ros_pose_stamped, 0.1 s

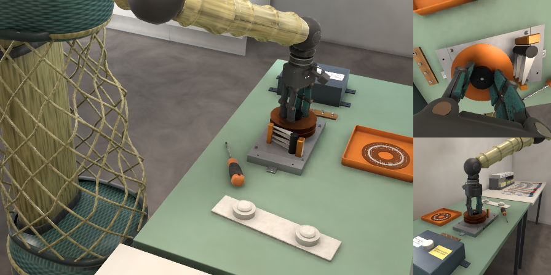R 785 -1 912, 0 0 -100, -49 -87 0, 43. Camera 1088 -1362 1701, -32 78 -54, 92 40 3
pose: {position: {x: 0.7852, y: -0.0012, z: 0.9119}, orientation: {x: -0.967, y: 0.253, z: 0.001, w: 0.001}}
gripper: {position: 0.0431}

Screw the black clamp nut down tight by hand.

pose: {position: {x: 0.7847, y: -0.0022, z: 0.9116}, orientation: {x: -0.954, y: 0.300, z: 0.001, w: 0.001}}
gripper: {position: 0.0334}
